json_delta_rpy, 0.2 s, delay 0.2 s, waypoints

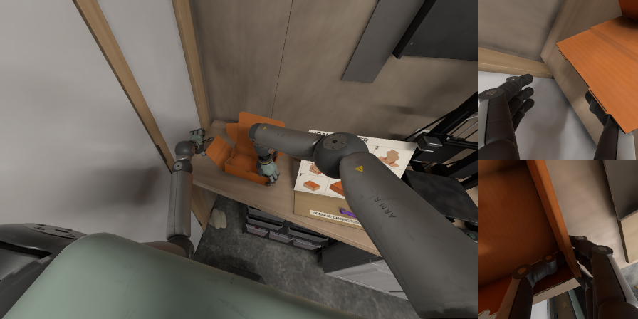R 589 0 42, 3 -20 -98, -35 -92 18, 1, tips 0 3 136, 23 16 147, 0 22 146, -23 7 143. L 680 376 124, 81 14 -57, -47 -41 -78, 84, tips 0 54 145, 23 -48 146, 0 -48 147, -23 -48 147. Base. Camera 125 22 718, 62 17 -76, 26 -97 0

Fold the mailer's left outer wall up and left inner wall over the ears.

{"right": {"position": {"x": -3.1, "y": 1.0, "z": -15.5}, "rotation": {"roll": 1.5, "pitch": 0.5, "yaw": 0.4}, "grip": 0.00, "thumb": {"thumb_x": 0.0, "thumb_y": 10.2, "thumb_z": -4.8}, "index": {"index_x": 0.0, "index_y": -19.4, "index_z": -7.4}, "middle": {"middle_x": 0.0, "middle_y": -21.1, "middle_z": -6.6}, "ring": {"ring_x": 0.0, "ring_y": -8.1, "ring_z": -3.5}}, "left": {"position": {"x": 15.4, "y": 4.2, "z": -2.0}, "rotation": {"roll": -7.0, "pitch": 2.8, "yaw": 4.5}, "grip": 0.52, "thumb": {"thumb_x": 0.0, "thumb_y": -12.3, "thumb_z": 0.2}, "index": {"index_x": 0.0, "index_y": 9.0, "index_z": 0.0}, "middle": {"middle_x": 0.0, "middle_y": 7.9, "middle_z": 0.0}, "ring": {"ring_x": 0.0, "ring_y": 8.4, "ring_z": 0.0}}, "base": {"forward": 0.1, "left": 0.3, "turn_left": 0.0}}
